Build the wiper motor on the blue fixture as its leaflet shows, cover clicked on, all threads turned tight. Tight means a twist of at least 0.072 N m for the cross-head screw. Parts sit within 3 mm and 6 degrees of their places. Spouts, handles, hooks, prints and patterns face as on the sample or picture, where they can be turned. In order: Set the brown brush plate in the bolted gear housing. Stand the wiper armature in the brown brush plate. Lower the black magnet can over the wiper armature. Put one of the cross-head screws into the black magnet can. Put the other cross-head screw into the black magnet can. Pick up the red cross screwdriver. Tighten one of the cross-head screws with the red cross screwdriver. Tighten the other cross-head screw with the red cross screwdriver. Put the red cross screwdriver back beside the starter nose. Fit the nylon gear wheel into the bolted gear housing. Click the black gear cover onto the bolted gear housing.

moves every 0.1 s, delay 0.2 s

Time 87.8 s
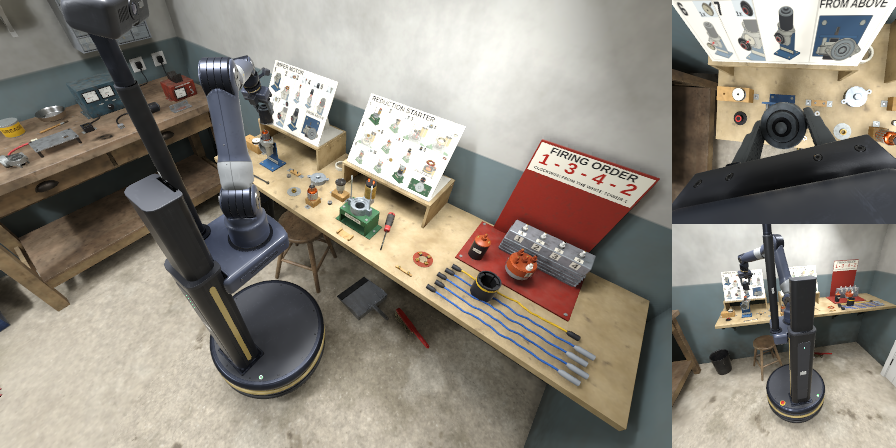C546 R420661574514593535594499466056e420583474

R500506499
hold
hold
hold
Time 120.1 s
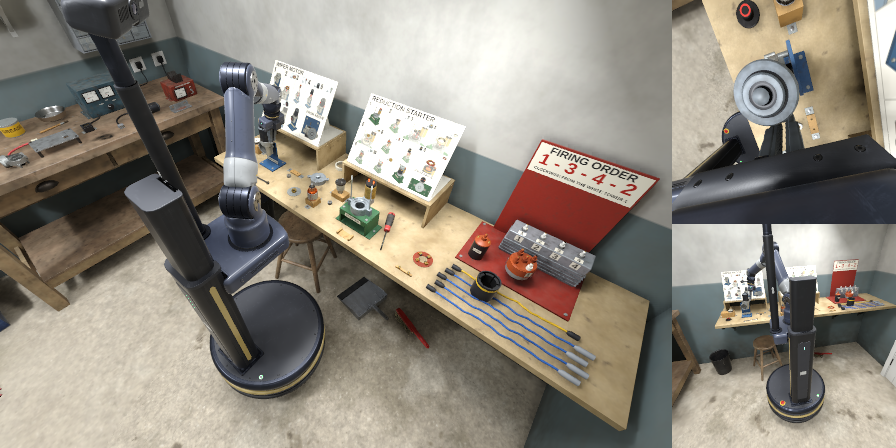C546 R425690567483598510565504576008e429591489

hold
hold
hold
R500499498500500500510
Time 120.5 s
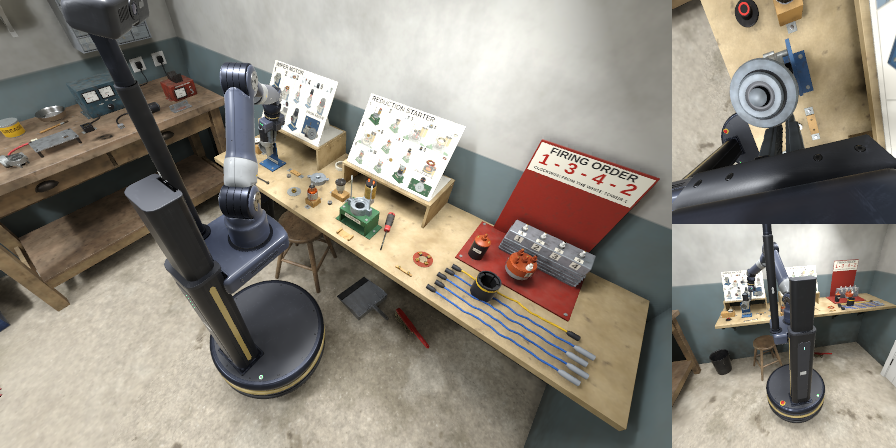C546 R425691567483598510565504576008e429591489

R500499498500500500508
hold
hold
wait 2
R502493498
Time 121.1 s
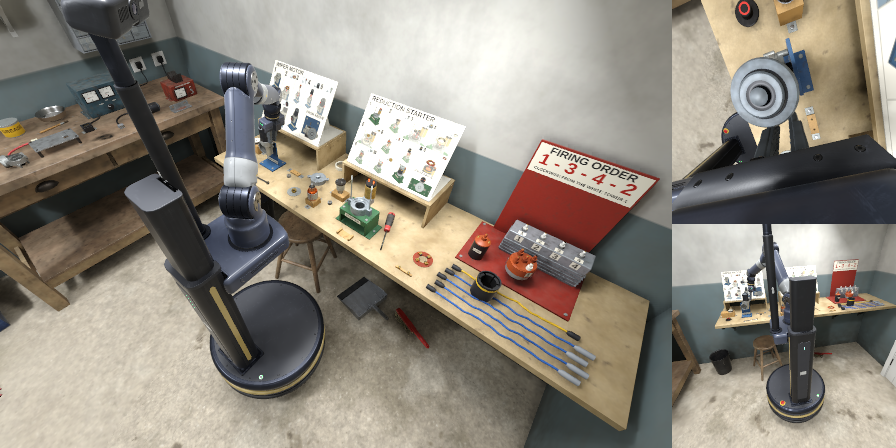C546 R425691567483598510565504576016e429591489

R505485496
R511476491
R518470486501501501504
R530469479501504501500
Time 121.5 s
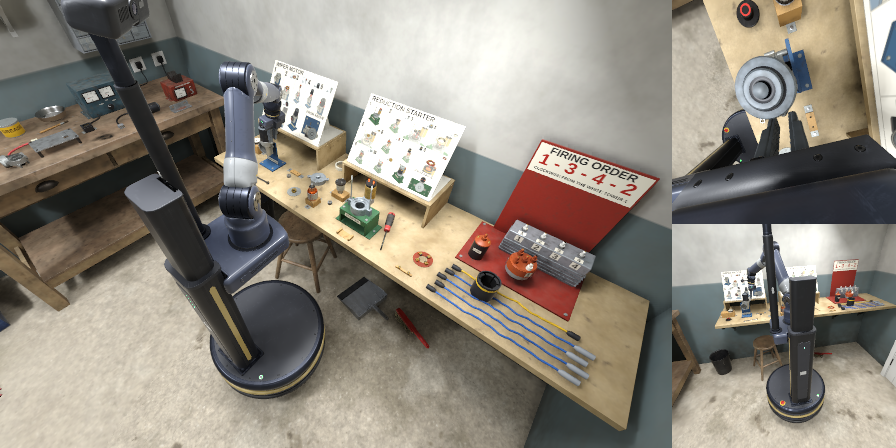C546 R427687566483598510565504576016e429590487

R542469474501507501503
R550475471501509502500
R554482471501511502503
R556489472501512502500
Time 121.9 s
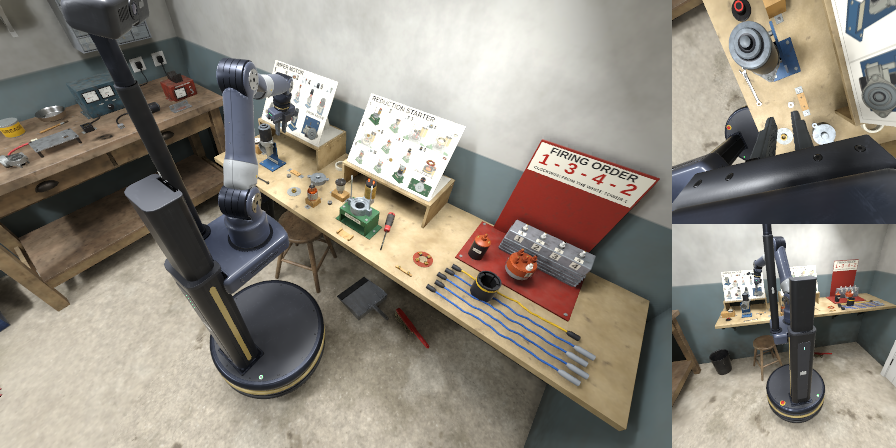C546 R444673556481597514571504570023e434583473

R557494472502512502504
R556499472502512502500
R557502472502513502503
R556504471502513502500
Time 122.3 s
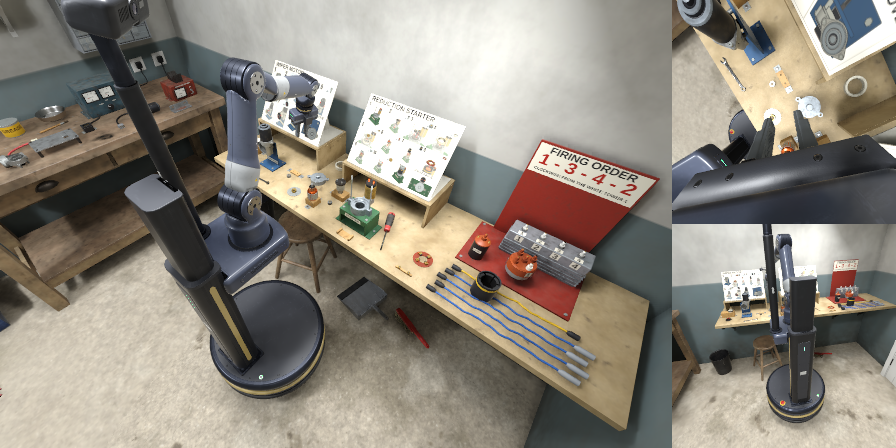C546 R466670546481596519581505558030e439581467

R555505469501513502503
R556505468501513501500
R555505469502513501504
R557503470502513501500
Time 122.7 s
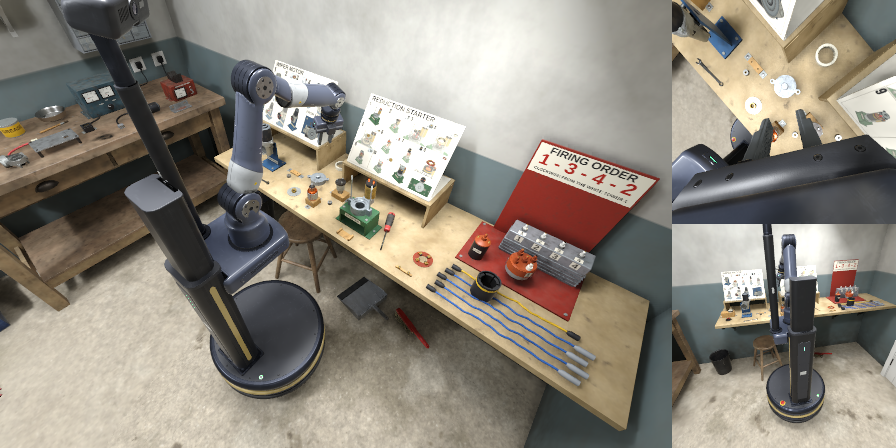C546 R493672532482595526592507539036e449582462

R557501471502512501503
R558500470501512501500
R556499470501511501503
R555500468501511501500
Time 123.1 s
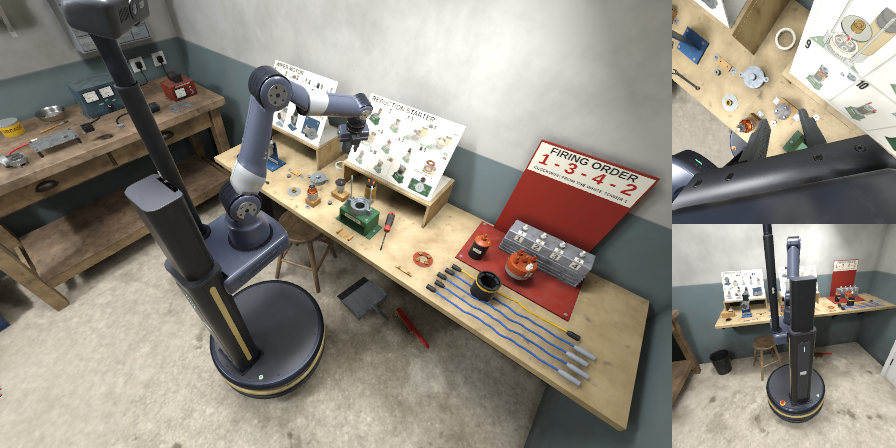C546 R519673519485594532597508521043e461586460

R554502465501512501504
R551505461500512500500
R548510460500512500500
R542520460498513500500
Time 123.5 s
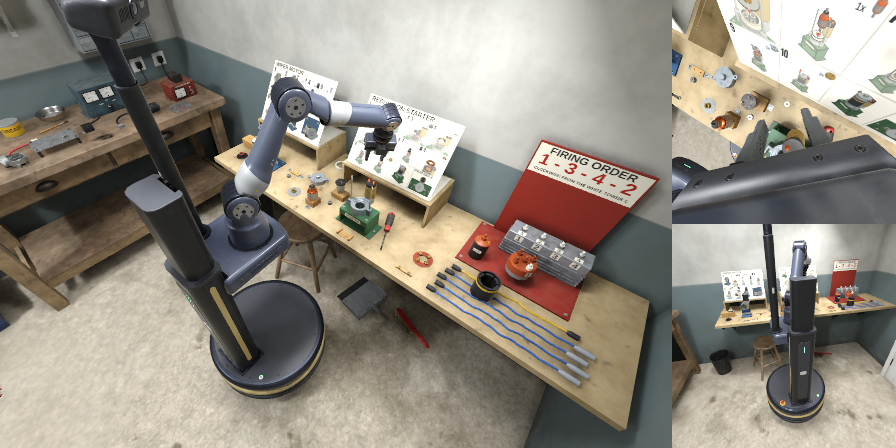C546 R543674504489593536599510503050e474593456

R536530461496513500500
R525541467494513499500
R516553472492513498503
R504559480491511497500
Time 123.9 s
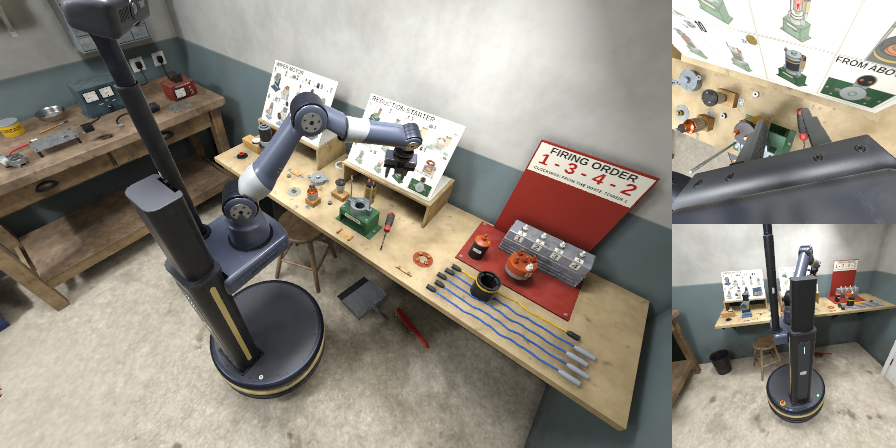C546 R559687488496595532598510484050e485601451

R496560487491508497500
R493552495493505497500
R494543499496503498500
R497530501
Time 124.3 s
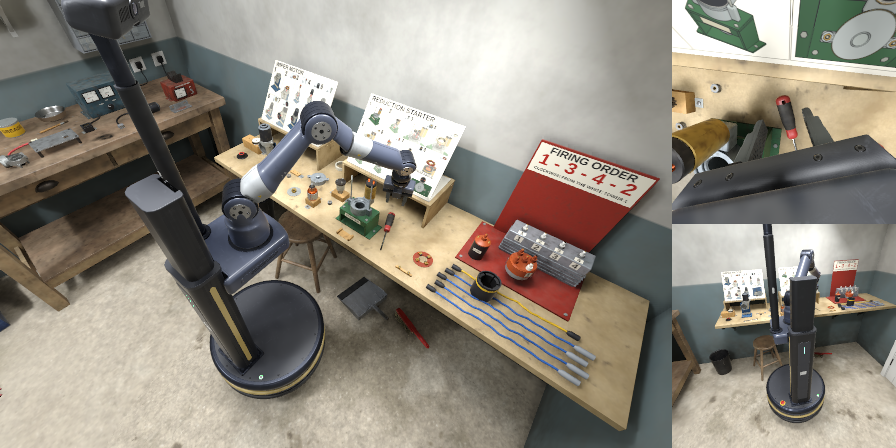C546 R560712482503598520595504470053e491607453

R499518502499501499500
R499507502
hold
hold
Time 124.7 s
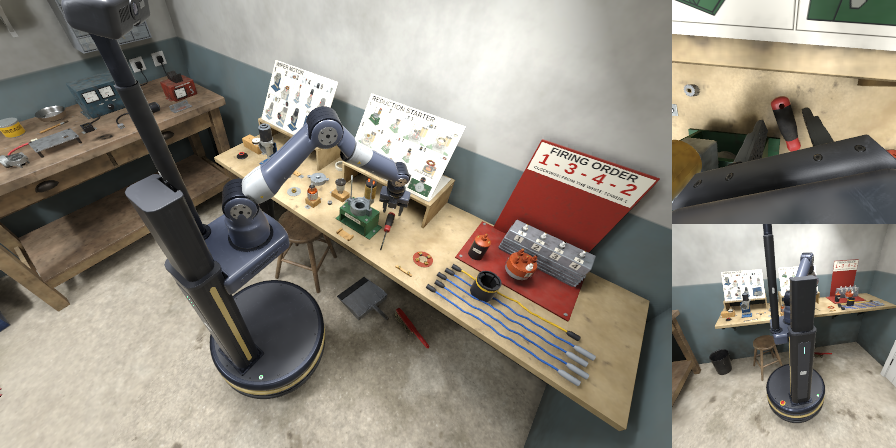C546 R559721482504598518595502468053e494611455

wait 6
R499500500
hold
hold
R499499500
hold
hold
R499501500
R499504501
R499511502
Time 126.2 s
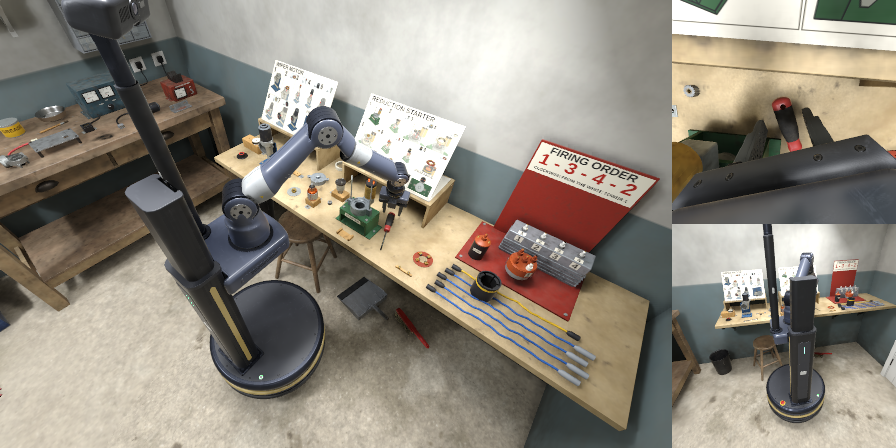C546 R559722483504598518595502468053e494611455

R500516503500500500497
R501518504
R500517504501500500497
R500513503
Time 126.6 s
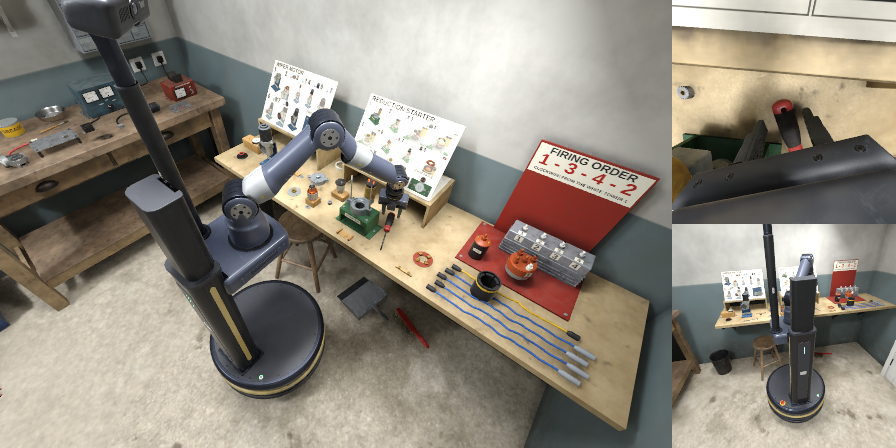C546 R559727484504598518595502468050e496615456

R500509501500500500497
hold
R499500500
R499499500500500500497
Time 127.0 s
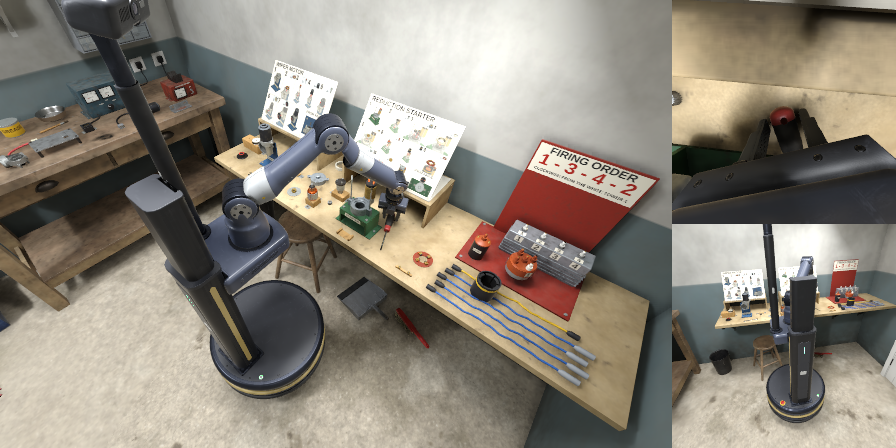C546 R560733485504598519595502468044e498617457

hold
R499499500500500500497
hold
R499499500500500499497
